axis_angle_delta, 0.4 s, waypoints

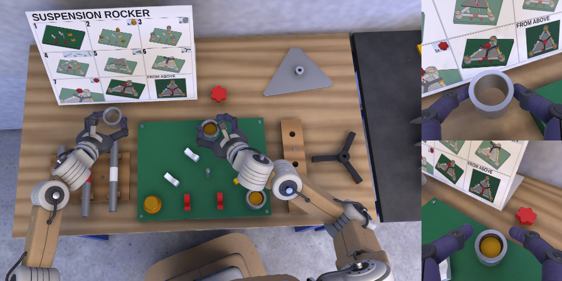R 503 -177 122, 79 15 -59, 19 -98 0, 45, tips 0 -31 146, 0 30 146. L 632 68 80, 65 -49 -58, -61 -80 0, 47, tips 0 32 146, 0 -32 146. Base. Camera 175 -52 1159, 26 -10 -96, -36 -93 0

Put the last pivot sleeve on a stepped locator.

right position: 0.0 0.0 0.0; gripper: 4.5; thumb: 0.0 0.0 0.0; index: 0.0 0.0 0.0
left position: -7.7 -0.6 4.0; rotation: -0.04 -0.04 -1.00 7.2; gripper: 3.3; thumb: 0.0 -2.0 -0.6; index: 0.0 2.9 -0.9
base: 0.0 0.0 0.0
